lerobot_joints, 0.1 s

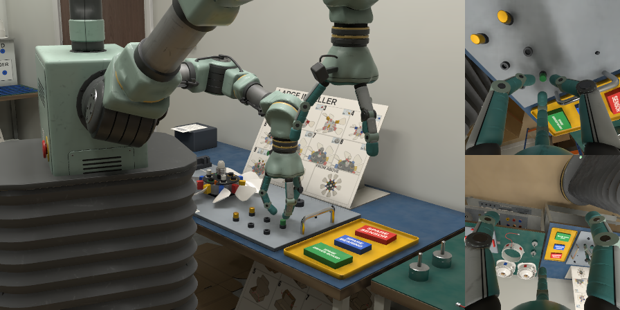R joints -17 132 25 111 -79 94 95, 389 -348 342, 0 0 -100, 0 100 0, 142, tips 0 -82 147, 71 41 147, -71 41 147. L joints 87 19 -101 99 -124 94 74, 471 45 59, 0 0 -100, 93 36 0, 28, tips 0 22 147, 19 -11 146, -19 -11 146. Torso joints 356. Base. Camera -135 -1200 584, 34 90 -27, 93 -36 0
{"right_j1.pos": -16.6, "right_j2.pos": 132.5, "right_j3.pos": 24.8, "right_j4.pos": 111.3, "right_j5.pos": -79.0, "right_j6.pos": 93.5, "right_j7.pos": 94.9, "right_grip.pos": 100, "right_thumb_x.pos": 0.0, "right_thumb_y.pos": -81.8, "right_thumb_z.pos": 146.7, "right_index_x.pos": 70.7, "right_index_y.pos": 40.8, "right_index_z.pos": 146.7, "right_middle_x.pos": -70.7, "right_middle_y.pos": 40.8, "right_middle_z.pos": 146.7, "left_j1.pos": 86.6, "left_j2.pos": 19.3, "left_j3.pos": -100.7, "left_j4.pos": 99.3, "left_j5.pos": -123.7, "left_j6.pos": 94.5, "left_j7.pos": 73.8, "left_grip.pos": 20, "left_thumb_x.pos": 0.0, "left_thumb_y.pos": 22.3, "left_thumb_z.pos": 146.6, "left_index_x.pos": 19.0, "left_index_y.pos": -11.2, "left_index_z.pos": 146.5, "left_middle_x.pos": -19.2, "left_middle_y.pos": -11.2, "left_middle_z.pos": 146.5, "t1.pos": 356.0, "forward.pos": 0.0, "left.pos": 0.0, "turn_left.pos": 0.0}

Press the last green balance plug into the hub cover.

{"right_j1.pos": -16.6, "right_j2.pos": 132.5, "right_j3.pos": 24.8, "right_j4.pos": 111.3, "right_j5.pos": -79.0, "right_j6.pos": 93.5, "right_j7.pos": 94.9, "right_grip.pos": 100, "right_thumb_x.pos": 0.0, "right_thumb_y.pos": -81.8, "right_thumb_z.pos": 146.7, "right_index_x.pos": 70.7, "right_index_y.pos": 40.8, "right_index_z.pos": 146.8, "right_middle_x.pos": -70.7, "right_middle_y.pos": 40.8, "right_middle_z.pos": 146.8, "left_j1.pos": 86.3, "left_j2.pos": 19.4, "left_j3.pos": -100.8, "left_j4.pos": 99.3, "left_j5.pos": -124.0, "left_j6.pos": 94.2, "left_j7.pos": 73.9, "left_grip.pos": 20, "left_thumb_x.pos": 0.0, "left_thumb_y.pos": 21.5, "left_thumb_z.pos": 146.6, "left_index_x.pos": 18.7, "left_index_y.pos": -10.9, "left_index_z.pos": 146.3, "left_middle_x.pos": -19.2, "left_middle_y.pos": -11.3, "left_middle_z.pos": 146.4, "t1.pos": 356.0, "forward.pos": 0.0, "left.pos": 0.0, "turn_left.pos": 0.0}
